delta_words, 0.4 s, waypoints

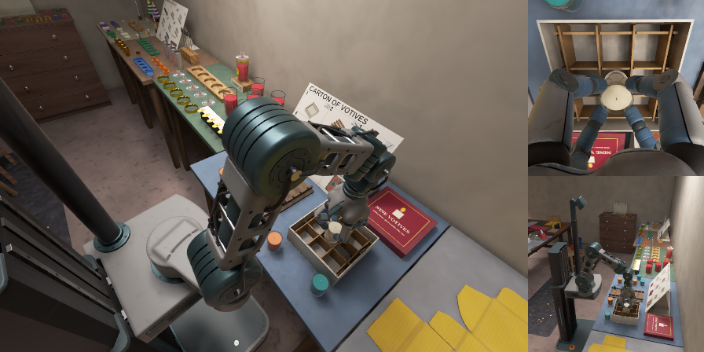R 232 588 357, -1 100 0, 12 0 99, 40, tips 0 -29 157, 30 0 158, 0 30 157, -29 0 157. Base. Camera 694, 3 73 68, 100 -4 0

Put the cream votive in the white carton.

R down 32 tipaway 0 close 15t500511496i481500491m501481491r519500492 B500500500
